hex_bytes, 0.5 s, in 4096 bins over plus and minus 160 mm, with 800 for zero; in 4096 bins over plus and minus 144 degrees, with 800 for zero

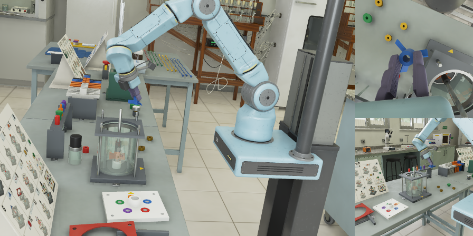R -99 395 1489, 37 86 34, 67 0 -74, 21. Base. Camera 1421, 4 29 96, 99 -12 0

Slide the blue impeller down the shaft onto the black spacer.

53CC834288997FE701D96800800800
